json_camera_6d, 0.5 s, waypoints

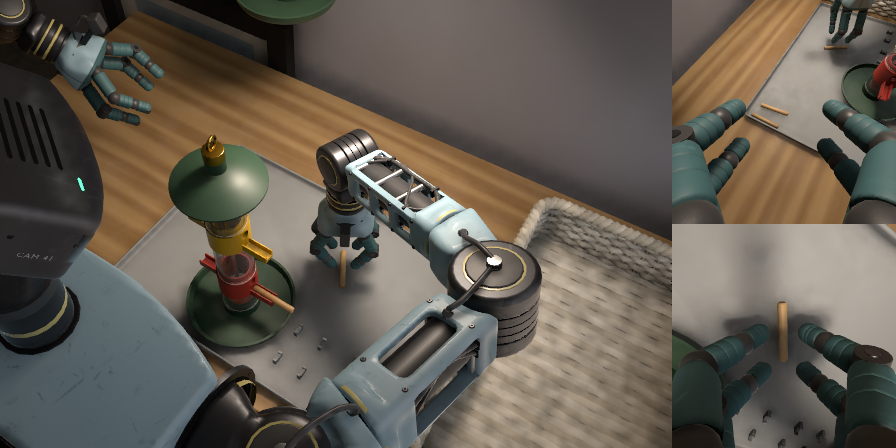R 13 45 1097, -2 59 81, 100 5 -1, 22, tips 18 -19 131, 19 19 131, -19 18 131, -19 -19 131. L -299 -201 1074, 77 43 46, -10 80 -59, 60, tips 19 38 131, 19 -38 131, -19 -38 131, -19 38 131. Base. Camera 970, 1 -59 -81
{"right": {"position": [0.013, 0.045, 1.097], "rotation": [0.048, -0.806, 0.590, 0.999, 0.049, -0.014], "gripper": 0.022, "thumb": [0.018, -0.019, 0.131], "index": [0.019, 0.019, 0.131], "middle": [-0.019, 0.018, 0.131], "ring": [-0.019, -0.019, 0.131]}, "left": {"position": [-0.299, -0.201, 1.074], "rotation": [0.627, -0.405, -0.665, -0.102, 0.804, -0.586], "gripper": 0.060, "thumb": [0.019, 0.038, 0.131], "index": [0.019, -0.038, 0.131], "middle": [-0.019, -0.038, 0.131], "ring": [-0.019, 0.038, 0.131]}, "base": [0.000, 0.000, 0.000]}

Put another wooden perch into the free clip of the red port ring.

{"right": {"position": [0.012, 0.069, 1.125], "rotation": [0.040, -0.806, 0.591, 0.999, 0.042, -0.010], "gripper": 0.022, "thumb": [0.018, -0.019, 0.131], "index": [0.019, 0.019, 0.131], "middle": [-0.019, 0.018, 0.131], "ring": [-0.019, -0.018, 0.131]}, "left": {"position": [-0.299, -0.201, 1.074], "rotation": [0.627, -0.406, -0.665, -0.102, 0.804, -0.586], "gripper": 0.060, "thumb": [0.019, 0.038, 0.131], "index": [0.019, -0.038, 0.131], "middle": [-0.019, -0.038, 0.131], "ring": [-0.019, 0.038, 0.132]}, "base": [0.000, 0.000, 0.000]}
